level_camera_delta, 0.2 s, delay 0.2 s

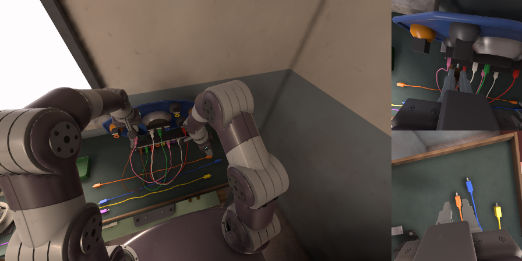R 65 631 427, 33 94 9, 28 -1 -96, 25. L -270 492 452, -11 94 33, 96 1 29, 12. Base. Camera 695, 0 75 66, 100 0 0

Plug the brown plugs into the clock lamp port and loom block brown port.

R500500499 L494499522501500500488 B500500500
